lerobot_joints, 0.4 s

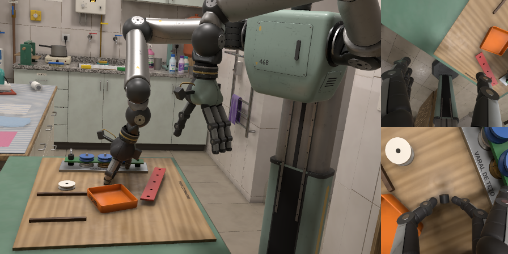R joints 90 37 -125 98 -65 -23 -64, 528 -318 29, 18 -31 -93, -81 -59 4, 28, tips 0 -24 145, 23 102 130, 0 22 147, -23 102 130. L joints 117 15 -118 95 -68 25 -102, 542 64 262, 0 0 -100, 0 -100 0, 126, tips 0 76 145, 23 -74 147, 0 -74 147, -23 -74 147. Torso joints 873. Base. Camera 1247 709 527, -70 -67 -24, -71 70 9
{"right_j1.pos": 89.8, "right_j2.pos": 37.1, "right_j3.pos": -125.4, "right_j4.pos": 98.0, "right_j5.pos": -65.5, "right_j6.pos": -23.1, "right_j7.pos": -64.1, "right_grip.pos": 23, "right_thumb_x.pos": 0.0, "right_thumb_y.pos": -24.1, "right_thumb_z.pos": 144.9, "right_index_x.pos": 23.0, "right_index_y.pos": 102.3, "right_index_z.pos": 129.5, "right_middle_x.pos": 0.0, "right_middle_y.pos": 22.1, "right_middle_z.pos": 146.7, "right_ring_x.pos": -23.0, "right_ring_y.pos": 102.3, "right_ring_z.pos": 129.5, "left_j1.pos": 117.4, "left_j2.pos": 14.6, "left_j3.pos": -117.8, "left_j4.pos": 94.7, "left_j5.pos": -67.6, "left_j6.pos": 24.5, "left_j7.pos": -101.5, "left_grip.pos": 100, "left_thumb_x.pos": 0.0, "left_thumb_y.pos": 75.7, "left_thumb_z.pos": 144.9, "left_index_x.pos": 23.0, "left_index_y.pos": -74.1, "left_index_z.pos": 146.5, "left_middle_x.pos": 0.0, "left_middle_y.pos": -74.1, "left_middle_z.pos": 146.5, "left_ring_x.pos": -23.0, "left_ring_y.pos": -74.1, "left_ring_z.pos": 146.5, "t1.pos": 872.7, "forward.pos": 0.0, "left.pos": 0.0, "turn_left.pos": 0.0}

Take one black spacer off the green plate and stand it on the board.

{"right_j1.pos": 89.7, "right_j2.pos": 37.0, "right_j3.pos": -125.5, "right_j4.pos": 97.9, "right_j5.pos": -65.5, "right_j6.pos": -23.0, "right_j7.pos": -64.1, "right_grip.pos": 12, "right_thumb_x.pos": 0.0, "right_thumb_y.pos": -17.1, "right_thumb_z.pos": 145.1, "right_index_x.pos": 23.0, "right_index_y.pos": 102.6, "right_index_z.pos": 129.3, "right_middle_x.pos": 0.0, "right_middle_y.pos": 14.0, "right_middle_z.pos": 146.7, "right_ring_x.pos": -23.0, "right_ring_y.pos": 102.6, "right_ring_z.pos": 129.3, "left_j1.pos": 117.4, "left_j2.pos": 14.6, "left_j3.pos": -117.7, "left_j4.pos": 94.8, "left_j5.pos": -67.6, "left_j6.pos": 24.5, "left_j7.pos": -101.5, "left_grip.pos": 100, "left_thumb_x.pos": 0.0, "left_thumb_y.pos": 75.8, "left_thumb_z.pos": 144.9, "left_index_x.pos": 23.0, "left_index_y.pos": -74.1, "left_index_z.pos": 146.5, "left_middle_x.pos": 0.0, "left_middle_y.pos": -74.1, "left_middle_z.pos": 146.5, "left_ring_x.pos": -23.0, "left_ring_y.pos": -74.1, "left_ring_z.pos": 146.5, "t1.pos": 872.6, "forward.pos": 0.0, "left.pos": 0.1, "turn_left.pos": 0.0}
